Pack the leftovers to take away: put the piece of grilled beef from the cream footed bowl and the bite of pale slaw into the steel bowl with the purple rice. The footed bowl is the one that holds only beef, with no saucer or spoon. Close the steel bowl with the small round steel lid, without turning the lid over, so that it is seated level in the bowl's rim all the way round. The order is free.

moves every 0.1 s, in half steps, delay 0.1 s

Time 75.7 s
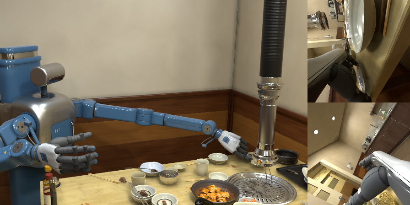C514 R441611537595482525526501403136t521484675i530648677m506649678r482650673l460647646e275664574 L640707736578559524471501596084t521506677i521362678m509438605r486443594l470444584e483660791

hold
hold
hold
Lt500497500i500502500
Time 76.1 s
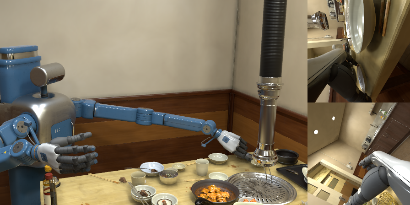C514 R441611537595482525526501403136t521484675i530648677m506649678r482650673l460647646e275664574 L639707736578559524470501596082t521504677i521363678m509438605r486443594l470444584e484660792

Lt500496500i500504500
Lt500496500
Lt500496500i500503500
Lt500496500i500503500
Lt500496500i500503500
Lt500496500i500503500
Lt500496500i500503500
Lt500496500i500503500
Lt501501500i500499500
Lt501496500i500503500m500500499r500500499
Lt501491501i501508501m500500496r500500496l500500497
Lt501487501i501512501m500500495l501500496
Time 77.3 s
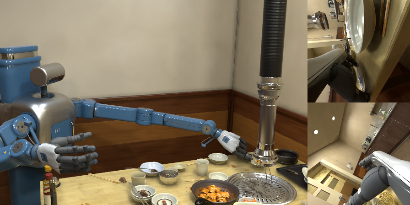C514 R441611537595482525526501403136t521484675i530648677m506649678r482650673l460647646e275664574 L639707736578559524470501596070t521496677i521370678m509438605r486443593l470444584e484660792

Lm500500495r500500496l501499496
Lt500488500i500512500m501500495r500500496l501499496
Lm501500496r500500496
Lt501488500m500500496r500499496l500499497
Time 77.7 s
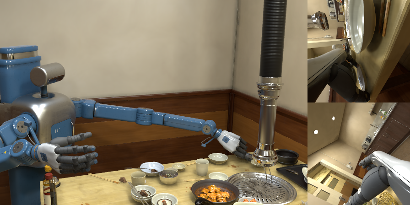C514 R441611537595482525526501403136t521484675i530648677m506649678r482650673l460647646e275664574 L639707736577559524470501596068t521494677i522372678m509438598r486443588l470443579e484660792

Lm500500496r500499496l500499497
hold
L494494503m500500496r499499496l500499497
L494490503
